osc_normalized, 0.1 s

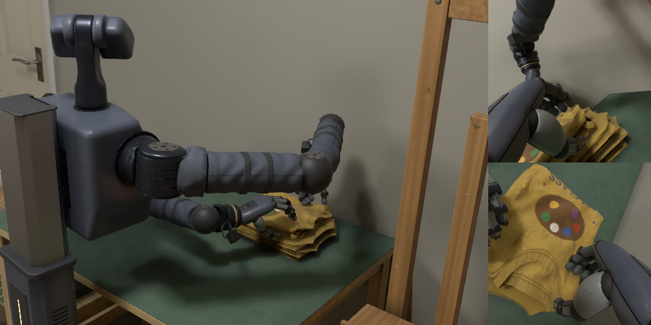R 602 -227 103, 3 -37 -93, -6 93 -37, 48, tips 15 15 124, 21 78 125, 4 78 125, -13 78 122, -28 80 109. L 447 -249 88, 70 -26 -66, -62 24 -75, 47, tips 15 -16 124, 21 -78 125, 4 -78 126, -12 -78 121, -28 -80 109. Base. Camera -672 -1185 858, 66 64 -38, 70 -71 3

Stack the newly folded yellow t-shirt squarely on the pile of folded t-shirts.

[-0.002, 0.000, -0.010, 0.000, 0.000, 0.000, 0.01, 0.000, 0.000, 0.000, 0.000, 0.000, 0.000, 0.000, 0.000, 0.000, 0.000, 0.000, 0.000, 0.000, 0.000, 0.000, 0.018, -0.003, -0.006, 0.000, 0.000, 0.000, 0.02, 0.000, 0.000, 0.000, 0.000, 0.000, 0.000, 0.000, 0.000, 0.000, 0.000, 0.000, 0.000, 0.000, 0.000, 0.000, 0.000, 0.000, 0.000]
